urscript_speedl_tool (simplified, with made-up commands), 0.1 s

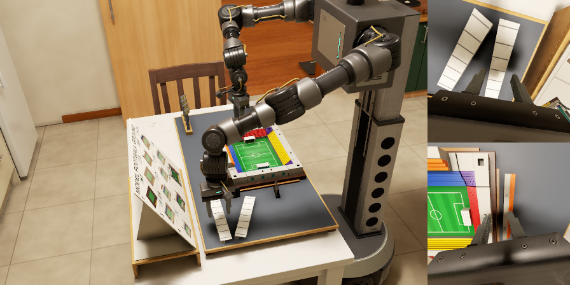R 54 964 1613, -1 100 0, -41 0 91, 37. L -41 1006 1077, 0 100 0, -98 0 -19, 54. Base. Camera 1090, -3 56 83, 100 6 0

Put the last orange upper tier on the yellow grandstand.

right: speedl(in_tool([-0.047, 0.067, 0.062, 0.04, -0.01, 0.54]), a=5)
right: rq_move(168)
left: speedl(in_tool([0.000, 0.000, 0.000, 0.00, 0.00, 0.00]), a=5)
left: rq_move(130)
set_base([0.000, 0.000, 0.00])
